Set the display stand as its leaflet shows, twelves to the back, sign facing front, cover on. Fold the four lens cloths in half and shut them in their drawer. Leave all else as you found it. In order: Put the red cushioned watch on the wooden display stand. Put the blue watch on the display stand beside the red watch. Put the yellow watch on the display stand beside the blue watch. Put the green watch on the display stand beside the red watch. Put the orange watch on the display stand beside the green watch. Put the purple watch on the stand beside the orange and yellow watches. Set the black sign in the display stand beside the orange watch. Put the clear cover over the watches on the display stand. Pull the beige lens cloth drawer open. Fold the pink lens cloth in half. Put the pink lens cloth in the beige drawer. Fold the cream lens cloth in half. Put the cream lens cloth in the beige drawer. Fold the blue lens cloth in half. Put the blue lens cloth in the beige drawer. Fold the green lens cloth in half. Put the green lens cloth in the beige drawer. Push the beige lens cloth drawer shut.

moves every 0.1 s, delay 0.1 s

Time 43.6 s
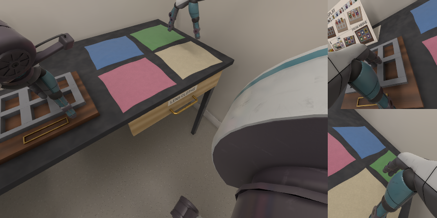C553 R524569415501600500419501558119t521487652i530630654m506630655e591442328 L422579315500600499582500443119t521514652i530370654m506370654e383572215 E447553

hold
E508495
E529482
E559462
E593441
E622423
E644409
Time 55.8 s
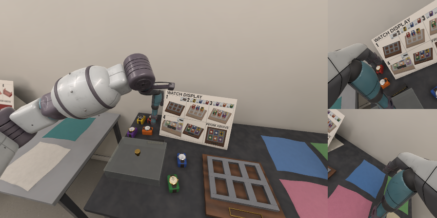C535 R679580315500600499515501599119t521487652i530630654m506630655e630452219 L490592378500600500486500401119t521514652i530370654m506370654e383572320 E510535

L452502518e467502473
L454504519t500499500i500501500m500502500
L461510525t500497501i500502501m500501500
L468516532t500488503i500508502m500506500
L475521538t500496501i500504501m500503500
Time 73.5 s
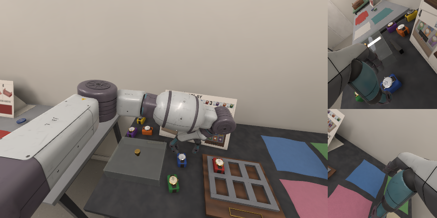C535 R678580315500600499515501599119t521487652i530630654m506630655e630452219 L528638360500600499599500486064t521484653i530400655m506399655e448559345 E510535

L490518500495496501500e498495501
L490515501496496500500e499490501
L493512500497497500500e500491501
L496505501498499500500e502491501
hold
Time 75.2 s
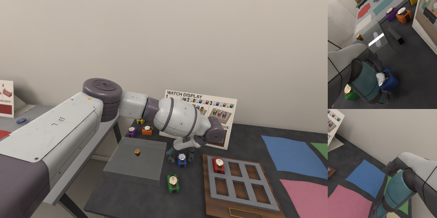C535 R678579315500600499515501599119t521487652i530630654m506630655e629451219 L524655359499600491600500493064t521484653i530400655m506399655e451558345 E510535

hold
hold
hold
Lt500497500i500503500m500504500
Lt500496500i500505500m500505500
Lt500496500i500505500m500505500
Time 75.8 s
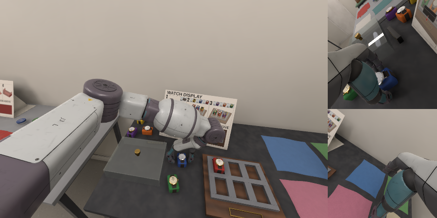C535 R678579315500600499515501599119t521487652i530630654m506630655e629451219 L524656359499600491600500493063t521484653i530400655m506400655e451559345 E510535

Lt500496500i500505500m500505500
Lt500496500i500505500m500505500
Lt500496500i500506500m500505500
Lt500496500i500506500m500505500
Lt500496500i500506500m500505500
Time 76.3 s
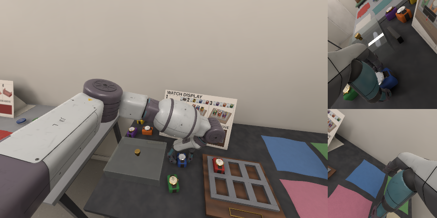C535 R678579315500600499515501599119t521487652i530630654m506630655e629451219 L524656359499600491600500493048t522477653i529409655m506409655e451559345 E510535

Lt500501500i500501500m500505500
Lm500505500
Lt500499500i500502500m500501500
Lt500492499i500505499
Lt500488498i500507498m500501499
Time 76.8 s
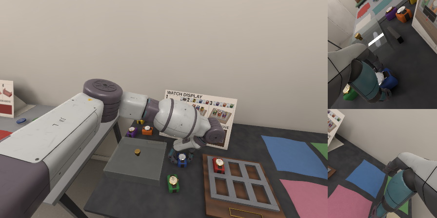C535 R678579315500600499515501599119t521487652i530630654m506630655e630451219 L524656359499600491600500493044t522478654i529412655m506414655e451559345 E510535

Lt501486498i500509498m500503499
Lm500504498
L500498500
L500496500500501500500m500504499
L500489500500504500500
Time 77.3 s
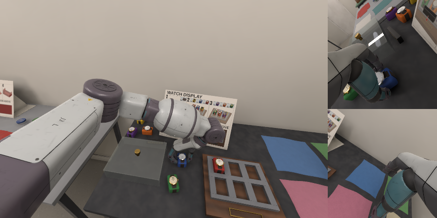C535 R678579315500600499515501599119t521487652i530630654m506630655e629451219 L524655359499600491600500492041t521475653i530413655m506414654e451559345 E510535

L500481500500507500500e499481502
L501475500500509500500e502467502
L501475499500511500500e504464501
L503478499500514501500
L505483498500517501500
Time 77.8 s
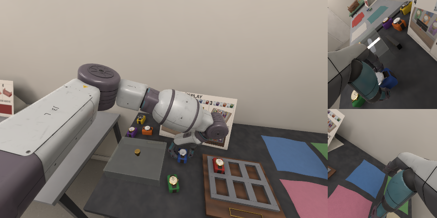C535 R678579315500600499515501599119t521487652i530630654m506630655e629451219 L525645360498600492597500477041t521475653i530413655m506414654e451547346 E510535

L507487498500518500500
L508487498500519500500
L508488497500519500500e500483499
L508487497500519500500e499482499
L508487497500519500500e497483499
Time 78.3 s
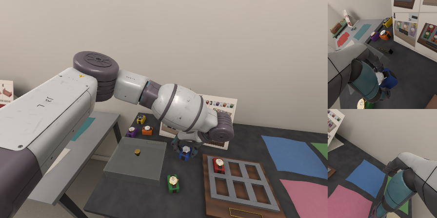C535 R678579315500600499515501599119t521487652i530630654m506630655e630451219 L528638358495600493584501446041t521475653i530413655m506414654e452539345 E510535

L508488497500519500500e496484499
L508488498500519499500e495484498
L508488498500520499500e495485498
L510491497500520500500e497487498
L513495495500519500500e500494499
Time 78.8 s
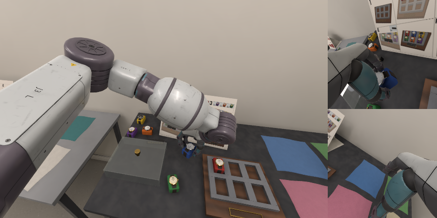C535 R678579315500600499515501599119t521487652i530630654m506630655e630451219 L533632358493600495560500420041t521475653i530413655m506414654e451530344 E510535

L517496495500519499500e498501500
L518499495500519499500
L517499495500520500500
L517497496500520500500
L517498495500519499500
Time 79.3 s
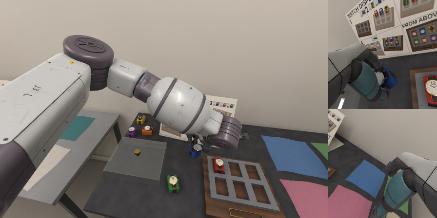C535 R678580315500600499515501599119t521487652i530630654m506630655e630451219 L541630355491600498529501404041t521475653i530413655m506414654e451529344 E510535

L518499494500519499500e501493499
L518499494500519499500
L517498495499519499500
L517498496499519499500
L517498496500520499500e498495499
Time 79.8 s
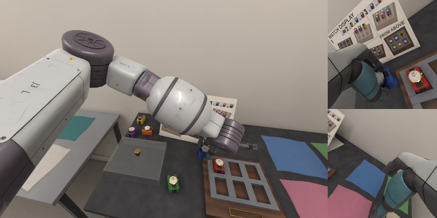C535 R678580315500600499515501599119t521487652i530630654m506630655e629451219 L550630353490600500495500400041t521475653i530413655m506414654e452526344 E510535

L513498496500515499500
L507498498500508499500
hold
hold
L499500500t502487498
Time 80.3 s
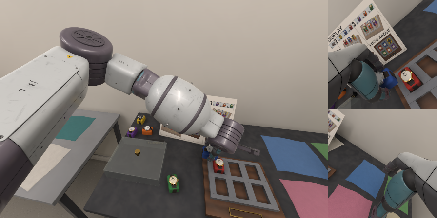C535 R678580315500600499515501599119t521487652i530630654m506630655e630452219 L555629352491600502477500403041t521475653i530413655m506414654e451525344 E510535

L503500499500504499500
L510499497500511500500
L516499495500517500500
L518498495500520500500e500496499
L517499495500520499500e499496499
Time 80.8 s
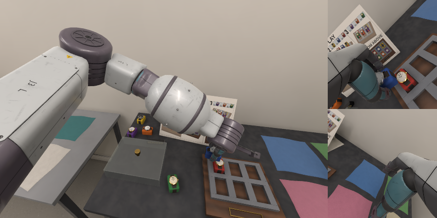C535 R678580315500600499515501599119t521487652i530630654m506630655e630451219 L560629351491600504460500408041t522475653i530413655m506414654e451525344 E510535

L516499496500520499500e499495499
L514501495499519499500e497500500
L514501497499519499500e497500500
L513501498500520499500
L513502497500520500500
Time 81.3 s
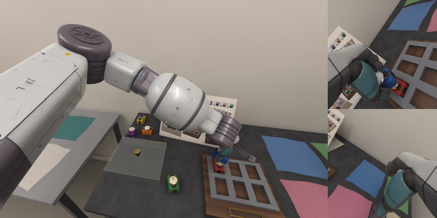C535 R678580315500600499515501599119t521487652i530630654m506630655e630451219 L568629350493600506431500428041t522475653i530413655m506414654e451523343 E510535

L513501497500519500500
L513501497499519499500e496509502
L513502498499520499500e494514503
L512503498499520499500e498510502
L513501499500519499500e501509501
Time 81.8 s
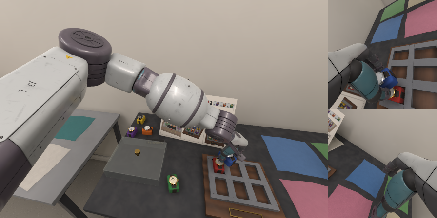C535 R678579315500600499515501599119t521487652i530630654m506630655e629451219 L575630348496600508410500457041t522475653i530413655m506414654e450525344 E510535

L513503497500519499500e501513502
L513503497500519499500e501516502
L513502497499519500500e504513502
L513501498499519500500e510505500
L513503497500520500500
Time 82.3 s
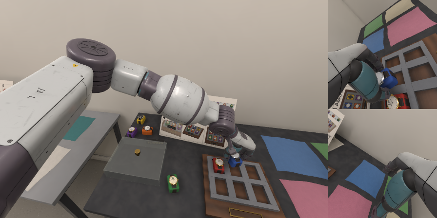C535 R678579315500600499515501599119t521487652i530630654m506630655e630451219 L582631347499600509400500490041t522475653i530413655m506414654e452531344 E510535

L514502498500519499500
L513505497500518500500
L509508499500515500500
L505514500500509500500e505521501
L502521500500504500500e505517501
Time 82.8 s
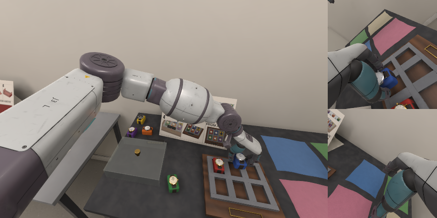C535 R678580315500600499515501599119t521487652i530630654m506630655e630452219 L588635346502600509402500521041t522475653i530413655m506414654e457539345 E510535

L501523499e504515500
L500520499e503513500
L500511500e502506500
L500506500e501503500
L500502500e500501500
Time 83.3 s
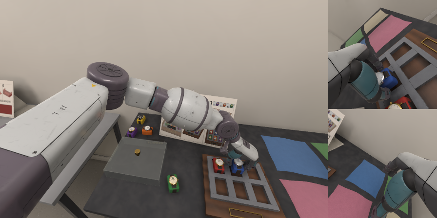C535 R678580315500600499515501599119t521487652i530630654m506630655e629451219 L588644346502600509403499523041t522475653i530413655m506414654e459546345 E510535

hold
hold
hold
L501500500
L501501500
L502503500
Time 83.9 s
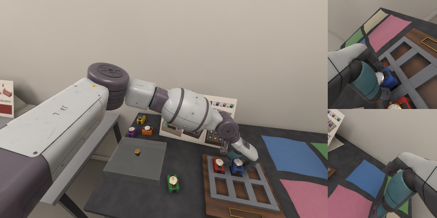C535 R678579315500600499515501599119t521487652i530630654m506630655e630451219 L589644346502600509403500523041t522475653i530413655m506414654e459546345 E510535

L502504500
L502507499500501500500
L501507500
L500508500
L500507501
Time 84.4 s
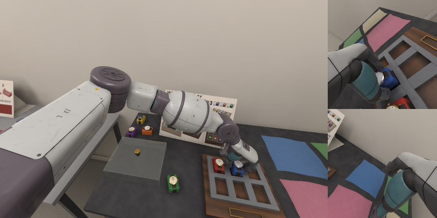C535 R678580315500600499515501599119t521487652i530630654m506630655e629451219 L589647346502600509403500523041t522475653i530413655m506414654e460549345 E510535

L500505500
L500503500
hold
hold
Lt501493499i500504499m500502499
Lt500499500i500500501m500500501
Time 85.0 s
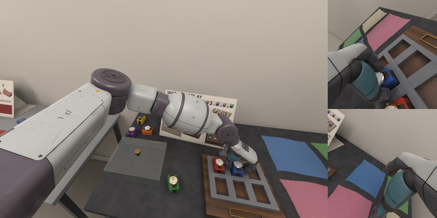C535 R678579315500600499515501599119t521487652i530630654m506630655e630452219 L590649346502600509403500523041t522476653i530414654m506415654e460551345 E510535

Lt500501500i500499500m500499500
Lm500499500
Lt501500500i500498500m500498500
Li500497500m500498500
Lt500504500i500493501m500495500
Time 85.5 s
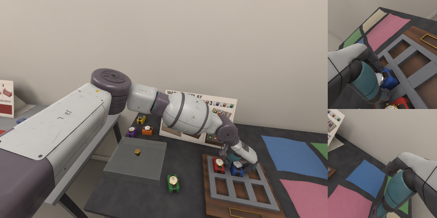C535 R678579315500600499515501599119t521487652i530630654m506630655e630452219 L590649346502600509403500523044t521478653i529413654m506413655e460551345 E510535

Li500491501m500493500
Li500490501
Lt500500499i501490501
L500503500t500498500i501491500
Lt500497500
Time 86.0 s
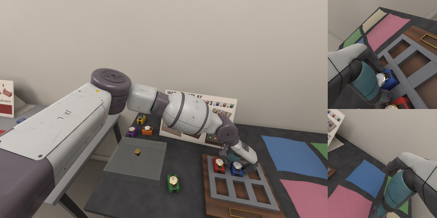C535 R678579315500600499515501599119t521487652i530630654m506630655e630451219 L590648346502600509403500523055t521481653i529407655m506406655e460551345 E510535

hold
Lt500498500
Lt500496499i500500501m500501499
Lt501493499i500504500m500503499
Lt501490499i500507500m500503499
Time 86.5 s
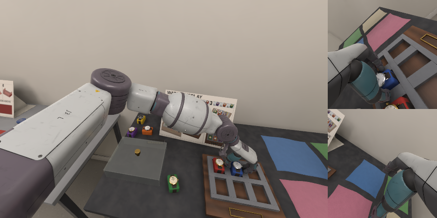C535 R678579315500600499515501599119t521487652i530630654m506630655e630451219 L589648346502600509403500523052t521477653i530404655m506406654e460551345 E510535

L500502500t500502501i500502500m500499501
L499499500i500502500m500498501e502495500
L500493500e501491500
L500484500e499487500
L500478500e497486500
